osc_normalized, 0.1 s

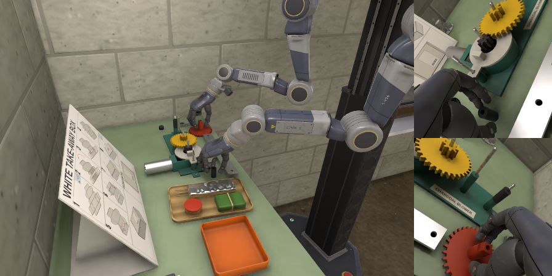R 367 -388 36, 0 0 -100, 99 -13 0, 30, tips 15 24 125, 24 69 126, 7 69 125, -10 41 62, -22 41 56. L 459 -86 32, 0 0 -100, -75 66 0, 28, tips 15 -26 124, 24 -68 126, 7 -68 125, -10 -41 64, -22 -40 56. Base. Camera 820 583 601, -38 -77 -51, -90 44 1

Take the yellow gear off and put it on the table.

[-0.002, -0.001, 0.053, 0.000, 0.000, 0.000, 0.38, 0.000, 0.000, 0.000, 0.000, 0.000, 0.000, 0.000, 0.000, 0.000, 0.000, -0.002, 0.007, 0.000, 0.000, 0.000, 0.001, 0.001, 0.036, 0.000, 0.000, 0.000, 0.41, 0.000, 0.000, 0.000, 0.000, 0.000, 0.000, 0.000, 0.000, 0.000, 0.000, 0.000, 0.000, 0.000, 0.000, 0.000, 0.000, 0.000, 0.000]
